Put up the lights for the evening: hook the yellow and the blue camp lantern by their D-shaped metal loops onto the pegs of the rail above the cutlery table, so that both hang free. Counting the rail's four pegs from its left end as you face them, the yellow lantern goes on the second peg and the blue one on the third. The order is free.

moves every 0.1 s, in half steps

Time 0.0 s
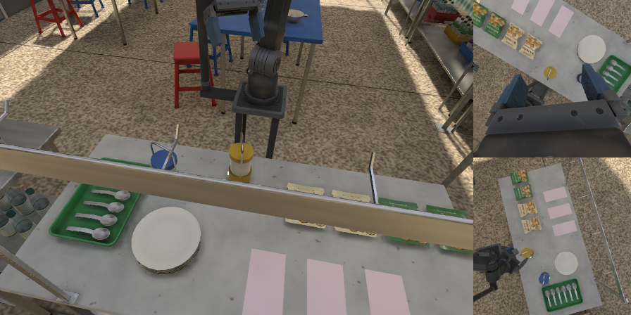C547 R503569400523581446413493452094

hold
R498512501499498498500
R496530502496494497500
R493556503493488495500
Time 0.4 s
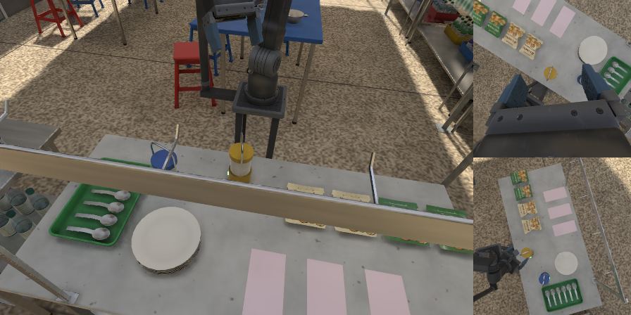C547 R503573400526580445414493449094

R492582506489482490500
R492600506487480486500
R493608508486480485500
R494610510485480483500
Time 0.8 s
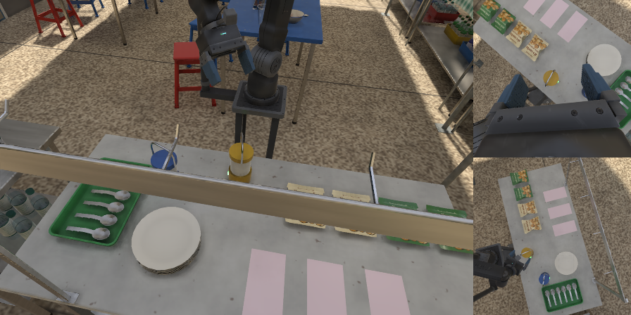C547 R501595402542571443422497438094

R494608512482480482500
R497608512484480481500
R500608513485480483500
R501608515487480482500
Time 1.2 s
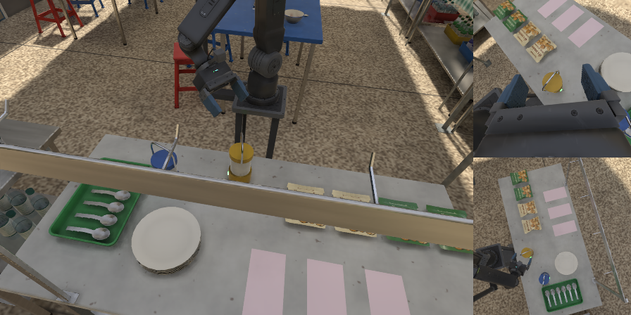C547 R500618404559556443431499428094

R502606517488482484500
R504592518489484487500
R507570514493488490500
R505546511497492493500
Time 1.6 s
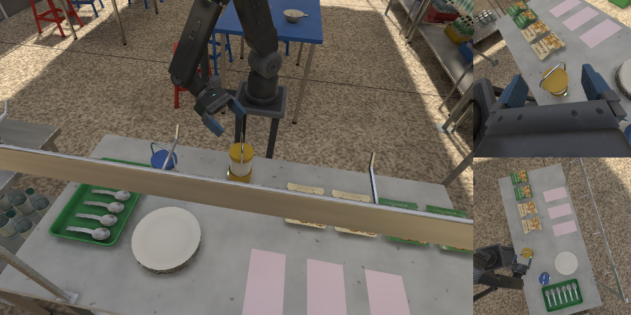C547 R501636408570546446439500421094

R503526505
R501512502500498500500
hold
hold
R498502501
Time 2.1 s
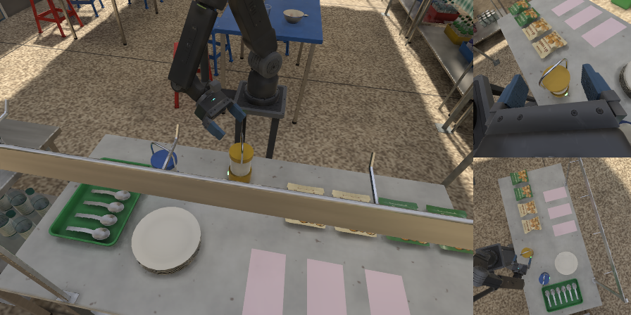C547 R502638408571545447440500420094

R498516501
R501532502
R504556500
R507574497
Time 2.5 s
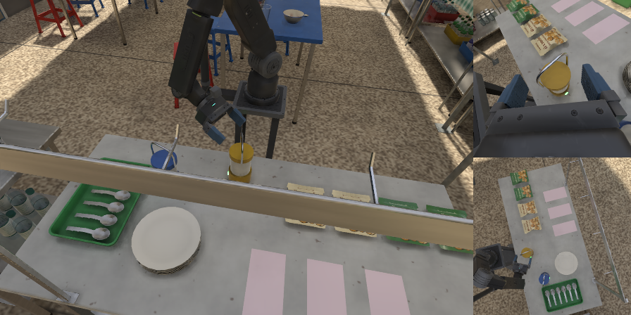C547 R502645408571545447440500420094

R515582490
R524580486
R527562483
R527540483
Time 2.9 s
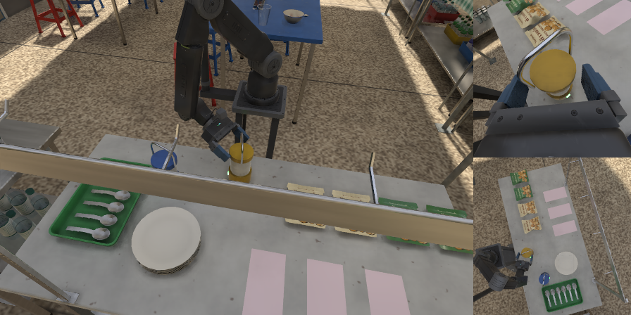C547 R506661405572545447440501420094

R520520486
R513510489500502500500
hold
hold
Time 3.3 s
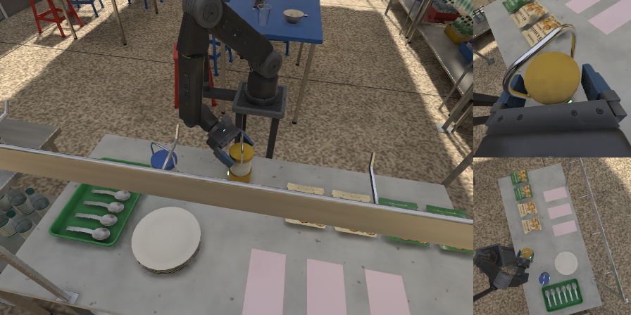C547 R509664403571545446439500420094

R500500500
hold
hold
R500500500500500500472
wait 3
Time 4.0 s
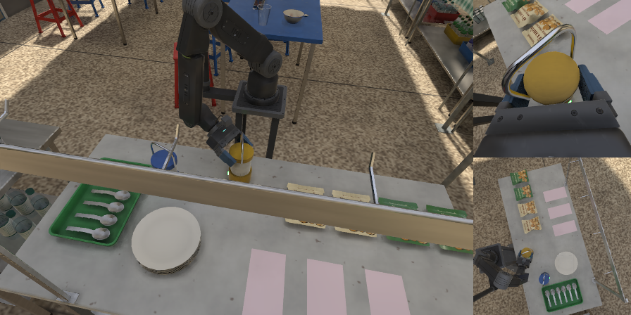C547 R509664403571545446439500420079

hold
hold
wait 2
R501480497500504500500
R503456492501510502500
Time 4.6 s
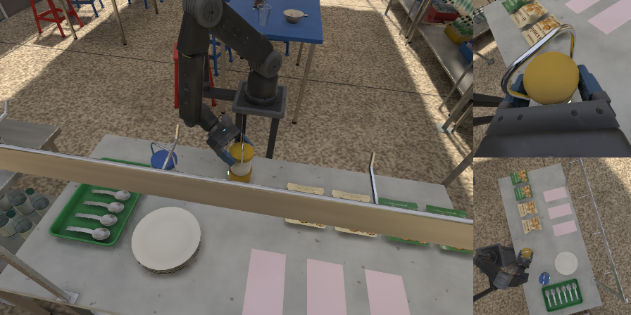C547 R509663403570545445439500421079

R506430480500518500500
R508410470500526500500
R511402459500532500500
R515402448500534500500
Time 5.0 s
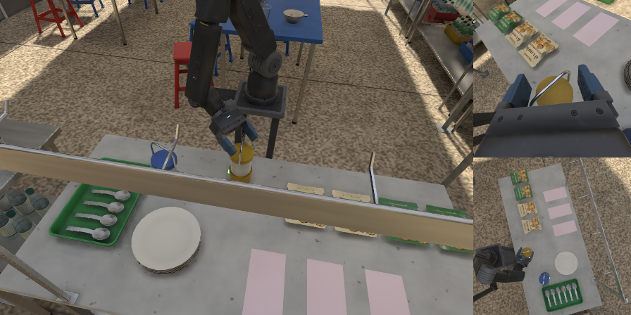C547 R511645397559546434426500433082

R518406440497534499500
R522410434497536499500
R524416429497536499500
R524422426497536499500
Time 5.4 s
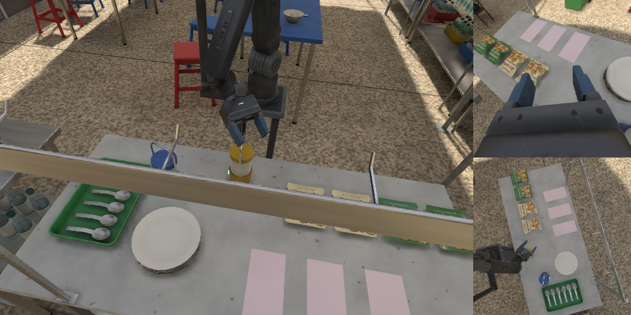C547 R516626383540546421411500455066

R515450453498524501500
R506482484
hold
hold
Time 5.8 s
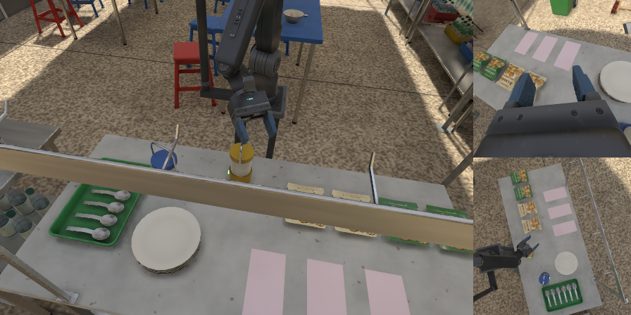C547 R518620377531545417407499464066

R492504515500494500528
R482510531500488500500
R470516552500480500500
R460524568500472500500
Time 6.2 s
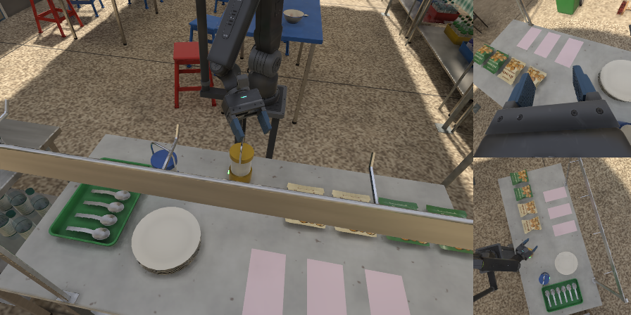C547 R514621383538545419410499457071

R454532580500466500500
R454538584500464500500
R461548581502466499500
R469556570502468499500
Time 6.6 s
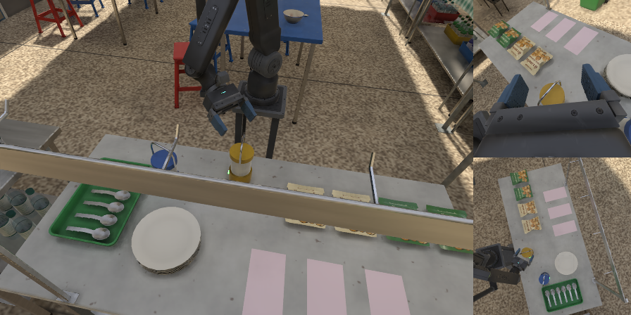C547 R505629400557545431423500436094

R480552552500472500500
R490542534500480500500
R498528519500488500500
R500516509501494502500
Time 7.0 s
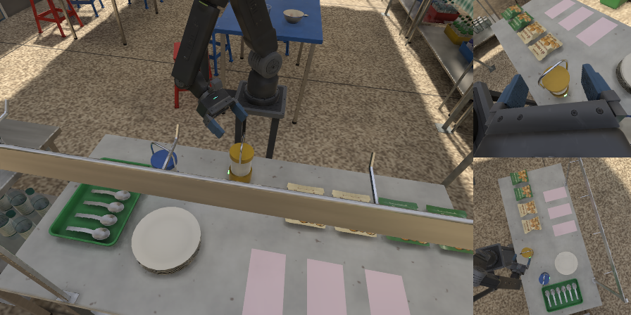C547 R502638408567545440433500426094

R499506503501496502500
R498502501
hold
hold
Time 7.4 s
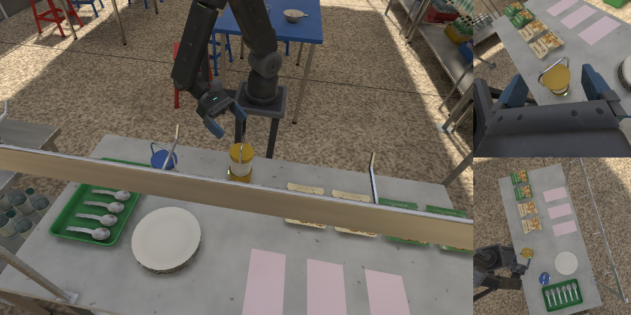C547 R502639409568545442435500424094

R502516499500504500500
R502534499500506500500
R504554498502512499500
R506570495500518500500
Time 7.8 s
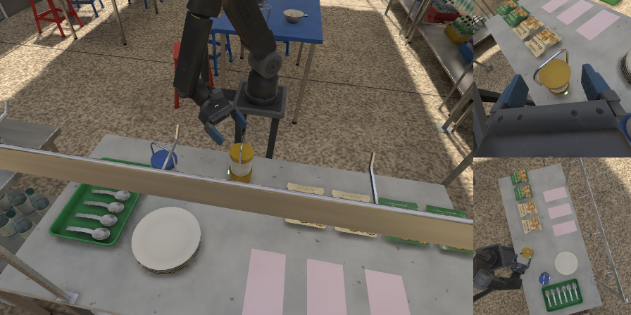C547 R503648409564545438430500428094

R516580488500514500500
R523578482
R525560479501502502500
R524538480
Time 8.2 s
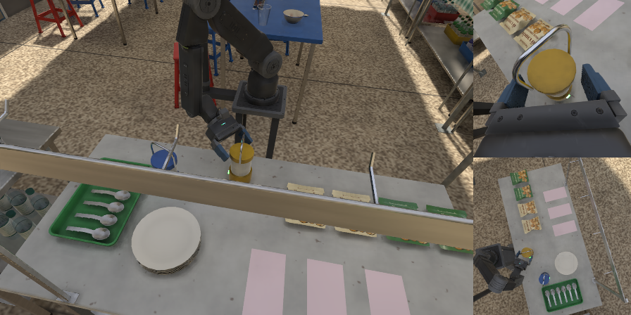C547 R507662405561545435427500432094

R516520483
R510510489500500500500
R505502493
hold
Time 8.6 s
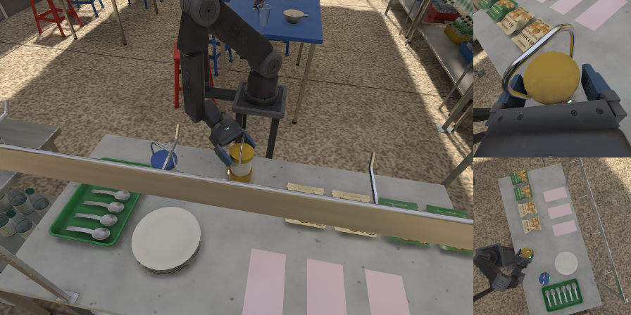C547 R509664403561545435427500432094

hold
hold
R500500500500500500472
hold
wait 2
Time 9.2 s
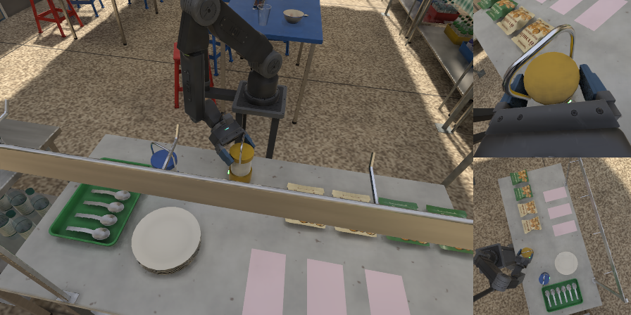C547 R510664403561545435427500432082

hold
hold
hold
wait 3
R501480497500504500500
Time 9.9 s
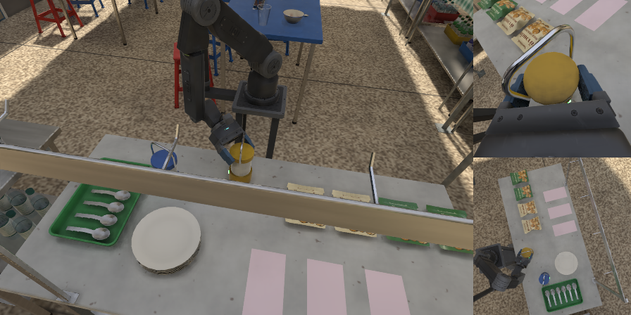C547 R510664403560546435427500432079

R501458493500508500500
R504430480500516500500
R506410471500522500500
R511400459500526500500
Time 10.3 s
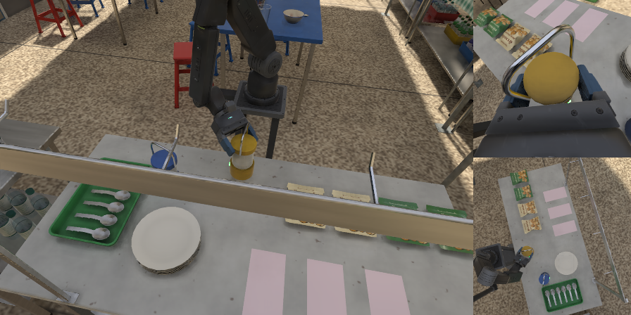C547 R510648398551547428418500442079

R515400448499530498500
R518406440497530499500
R520410435498530501500
R524414431497530499500
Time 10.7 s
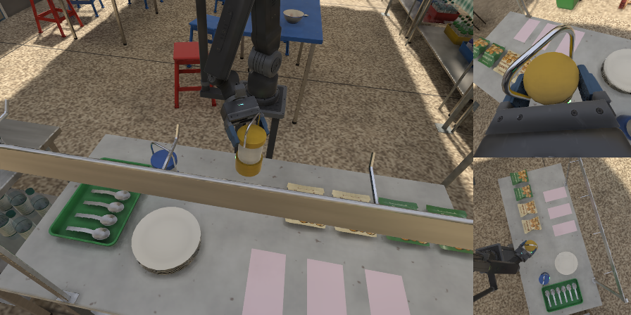C547 R515628385534547418408500462079

R524416426496532500500
R525420423496532500500
R527420423497530499500
R528422420497528499500
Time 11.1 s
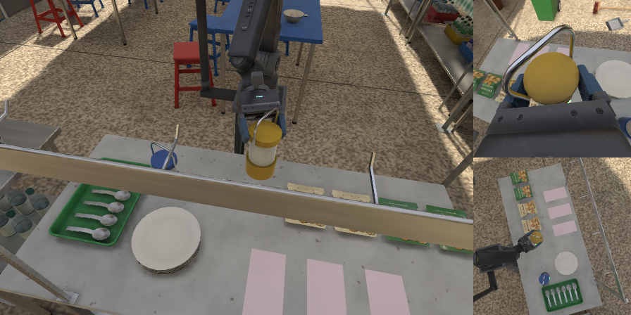C547 R521612368514545412401500484079

R527424418498528501500
R528426420498528501500
R528426420500526500500
R526428416500526500500
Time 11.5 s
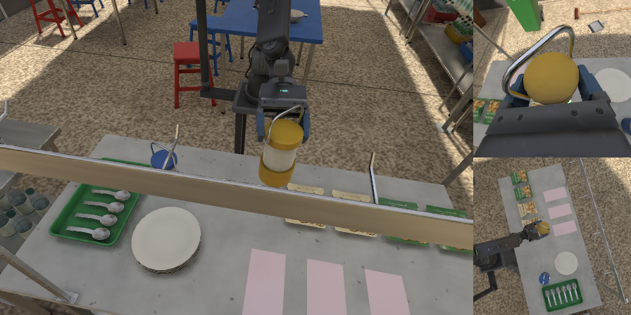C547 R527596351496545411400499504079

R524428415500524500500
R522430416500522500500
R521430414500522500500
R520430413500522500500
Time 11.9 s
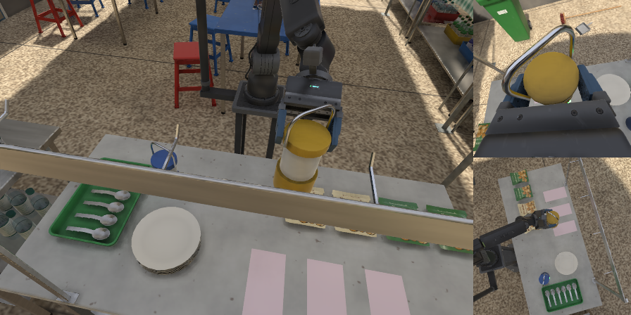C547 R531584335482545413402500520079

R518432412500522500500
R514434409500522500500
R510436411497522499500
R507444423497518499500
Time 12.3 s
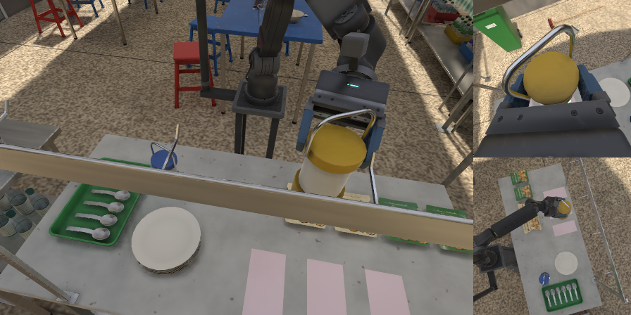C547 R534570316468547418407500536079

R505456437498514501500
R502470459496510502500
R501482479
R500488491
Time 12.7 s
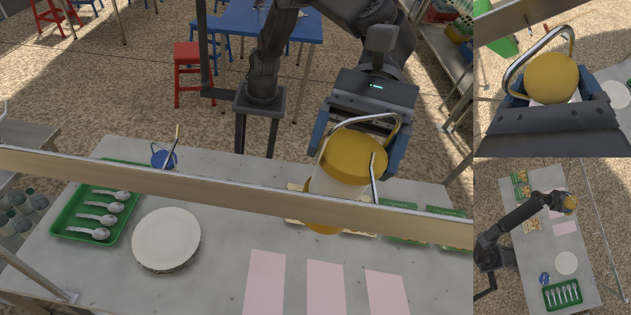C547 R535564307461545420410500543079

hold
hold
hold
R498496487
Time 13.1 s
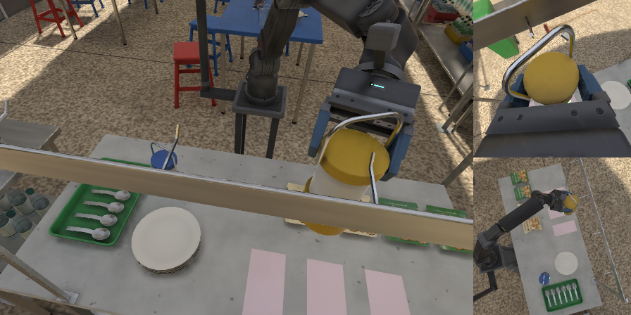C547 R535563306461545420410500543079

R496494473
R494494459
R493494452
R492506451
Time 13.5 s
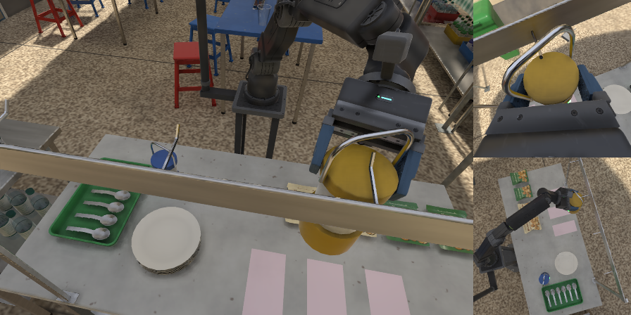C547 R534563297461546420410500543079

R491516453
R493522463
R495522476
R498520486
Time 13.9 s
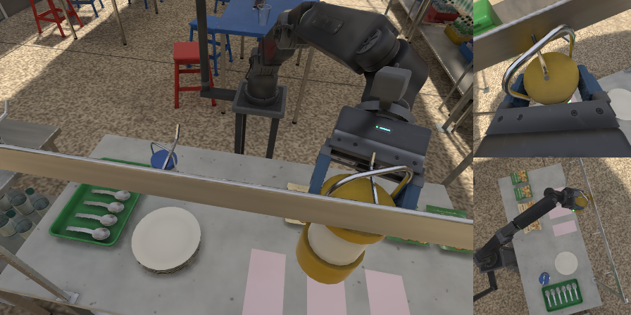C547 R532568290461545420410500543079

R499516494
R501510497
hold
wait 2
R500502500500500500515
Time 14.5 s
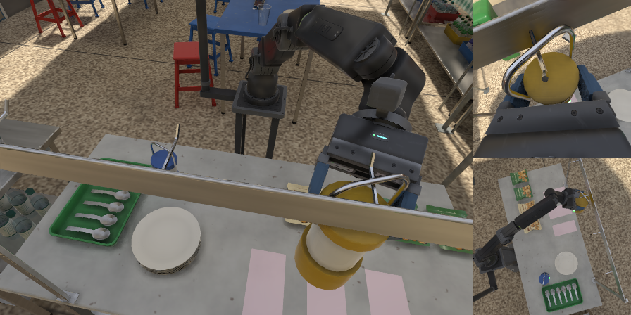C547 R532569290461545419410500543079

hold
hold
hold
hold
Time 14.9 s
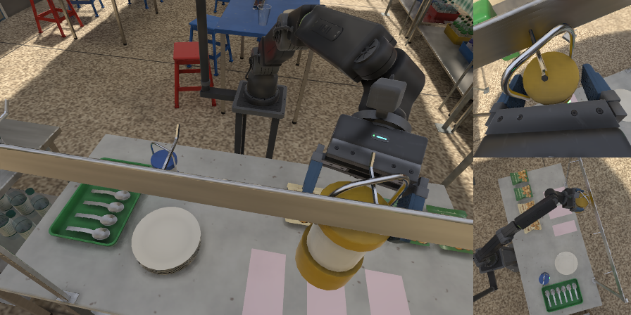C547 R532569290461545419410500543094

hold
hold
hold
R510500515502502499500
R517502536502504499500
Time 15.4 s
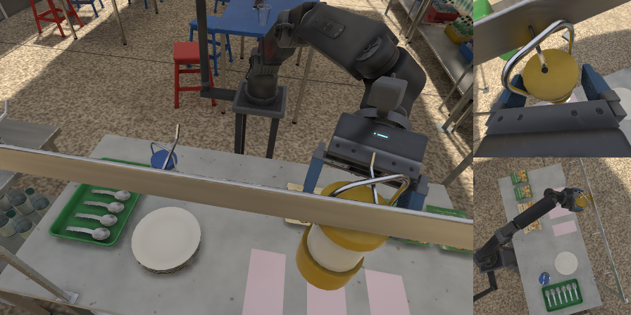C547 R533569292461546420410500544094

R522506565502504499500
R520514588504506498500
R506524601504510498500
R485536603504514498500
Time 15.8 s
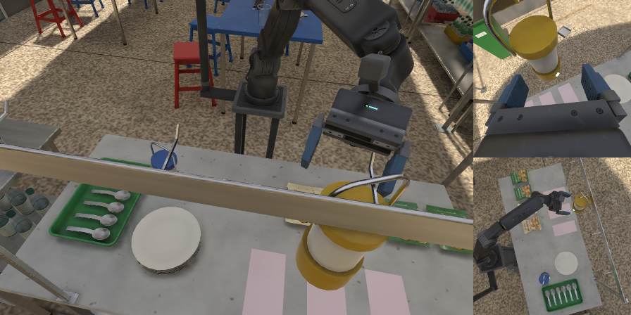C547 R536572308458547423412500548094

R464542597504518498500
R448546591504518498500
R440548587504518498500
R432550581504518498500
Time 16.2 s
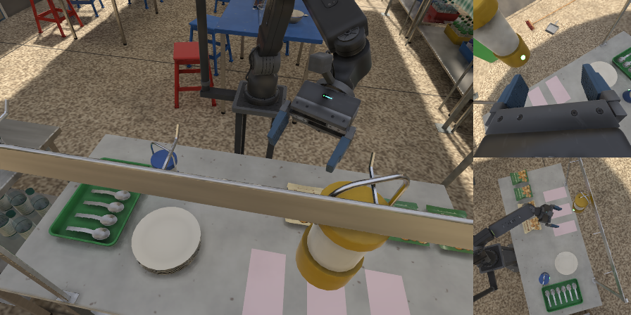C547 R525583330448549430419500559094

R428550577504518498500
R425550576504518498500
R425550574503520496500
R424550572503520496500
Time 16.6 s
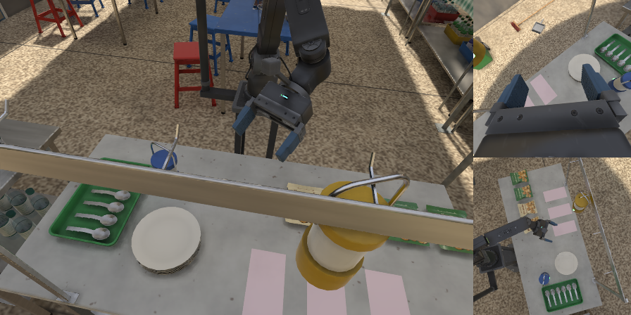C547 R510594346441551438428501569094

R424550572502518499500
R424550572502518499500
R423550570504518498500
R423550570503518496500
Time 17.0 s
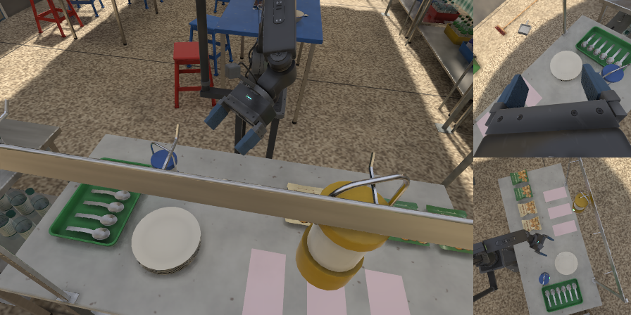C547 R493604361434553446437500578094

R425552569501518497500
R426554569502518499500
R428556568502518499500
R428560568503518496500
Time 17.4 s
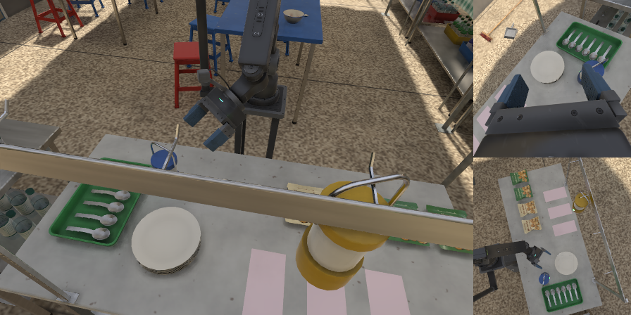C547 R477616376429554456448501585094

R430564567503518496500
R435566567503518496500
R441570566503518496500
R447570561505518496500
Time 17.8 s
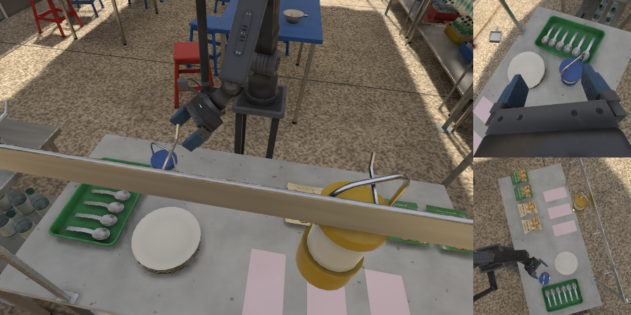C547 R464631390426557466459501591094

R458560551505516496500
R470546539503512496500
R483530524
R490518511500504500500
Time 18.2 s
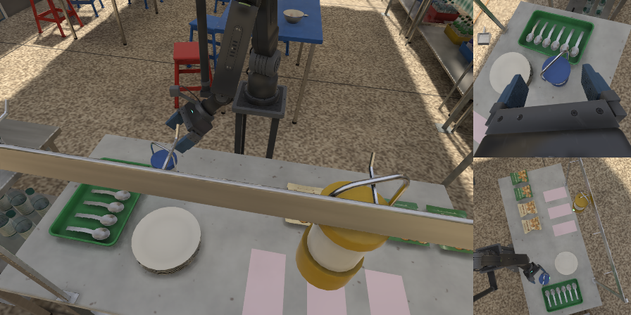C547 R458639397425560472465500594094

hold
hold
R500500500
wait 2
R500514500
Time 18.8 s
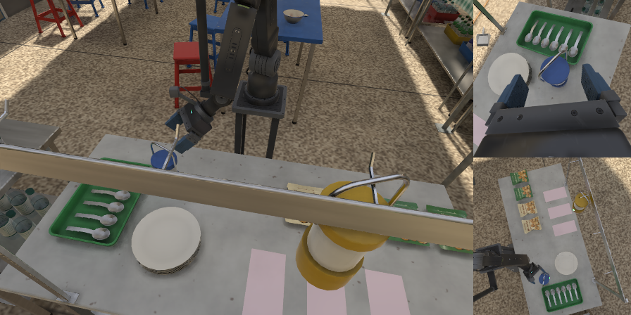C547 R458640397424559473466500594094

R500532500
R495554498
R489570496
R479576493
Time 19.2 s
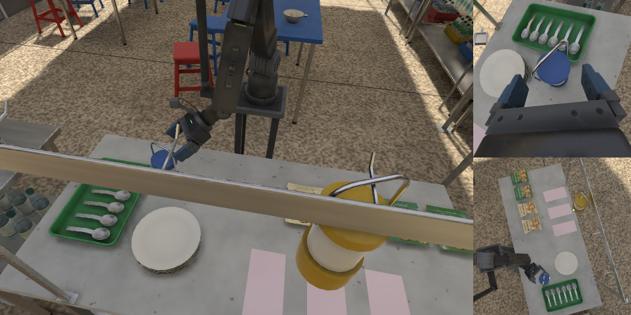C547 R457648397424559473466500594094

R471574490
R468556489
R471536490
R476518492
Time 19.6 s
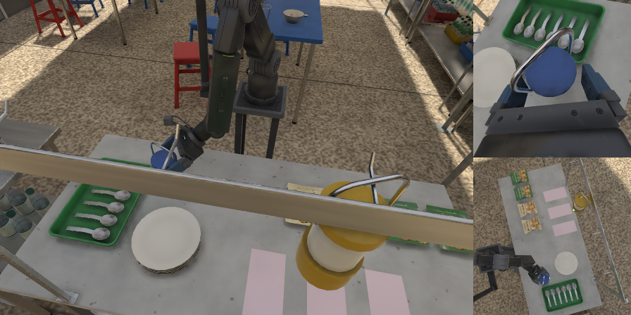C547 R450663395424559473466500594094

R484508494
hold
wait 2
R500500500500500500472
hold
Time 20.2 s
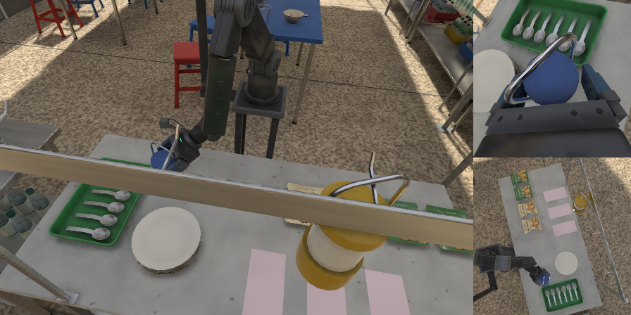C547 R448664394424559473466500594094

hold
hold
hold
hold
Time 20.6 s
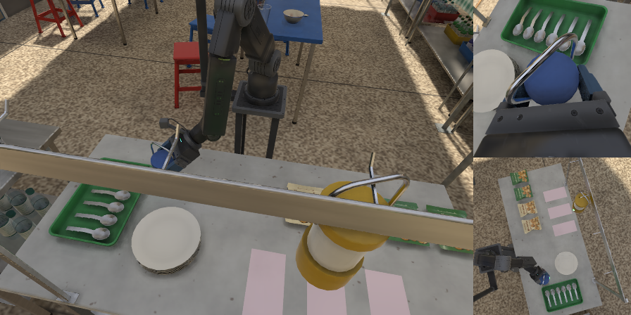C547 R448664394424559473466500594079

hold
hold
R502482499502500499500
R503458496
R506428486501498502500
